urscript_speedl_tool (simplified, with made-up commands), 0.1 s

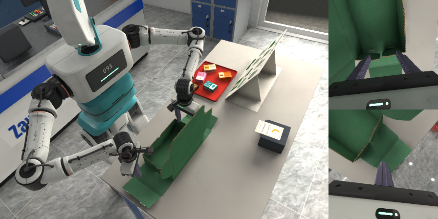R -225 939 450, 0 100 0, -17 0 -99, 0. L 2 951 715, 1 100 0, -77 1 64, 86. Base. Camera 1818, -9 75 65, 99 12 0

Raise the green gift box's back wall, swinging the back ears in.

right: speedl(in_tool([-0.026, 0.240, 0.095, 0.01, 0.00, 1.07]), a=5)
right: rq_move(255)
left: speedl(in_tool([0.000, 0.000, 0.000, 0.00, 0.00, 0.00]), a=5)
left: rq_move(83)
set_base([0.000, 0.000, 0.00])
